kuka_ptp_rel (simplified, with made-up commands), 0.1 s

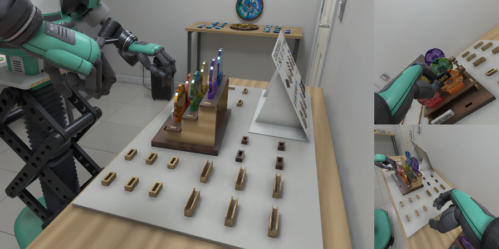R joints 87 68 -62 62 117 -91 -30, 506 -428 317, -24 31 -92, 82 58 -1, 32, tips 15 23 125, 24 71 125, 6 70 125, -10 40 66, -21 39 60. L joints 37 23 -58 128 -14 -93 59, 459 12 192, 43 0 -90, -90 0 -43, 0, tips 20 -62 114, 21 -78 126, 4 -77 126, -10 -40 66, -22 -39 59. Torso joints 287. Base. Camera 825 -826 501, -28 84 -46, 95 32 1

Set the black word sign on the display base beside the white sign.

R: PTP_REL {A1 0.02, A2 -0.05, A3 0.00, A4 -0.13, A5 -0.01, A6 -0.04, A7 -0.07}
R: GRIP(32.8)
L: PTP_REL {A1 -1.23, A2 -0.22, A3 -2.02, A4 -2.70, A5 -2.37, A6 2.39, A7 2.35}
L: GRIP(0.0)
